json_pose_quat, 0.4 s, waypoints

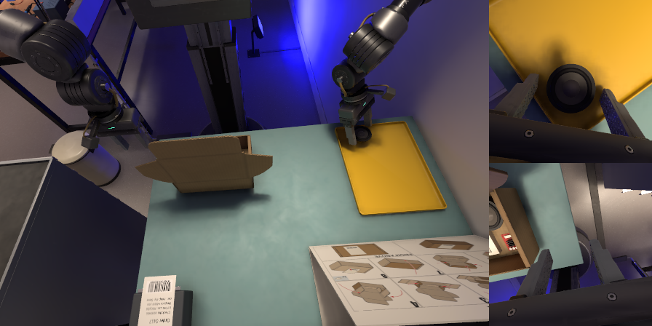R 489 -172 996, 0 0 -100, 1 -100 0, 50. L 429 493 889, 32 32 -89, 71 -70 0, 82. Base. Camera 871 170 1522, -49 -6 -87, 3 100 -9
{"right": {"position": [0.489, -0.172, 0.996], "rotation": [0.000, -1.000, -0.004, 0.000], "gripper": 0.050}, "left": {"position": [0.429, 0.493, 0.889], "rotation": [0.090, -0.897, -0.375, -0.214], "gripper": 0.082}, "base": [0.000, 0.000, 0.000]}

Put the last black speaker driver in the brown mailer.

{"right": {"position": [0.489, -0.173, 0.996]}, "left": {"position": [0.429, 0.492, 0.884], "rotation": [0.088, -0.898, -0.375, -0.215], "gripper": 0.042}}
